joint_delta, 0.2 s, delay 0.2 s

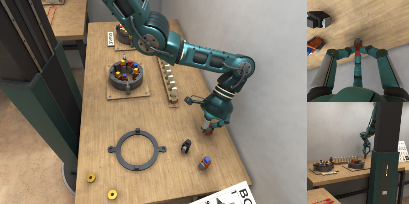R joints 3 29 54 -31 -101 -55, 512 -71 75, 10 3 -99, 60 80 8, 10, tips 0 -15 152, 12 7 151, -10 5 150. Torso joints 844. Base. Camera 316 -465 665, -3 62 -78, 99 11 5

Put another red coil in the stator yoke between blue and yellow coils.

R494470680466392393490t500521487i476486483m521487485 B500500500
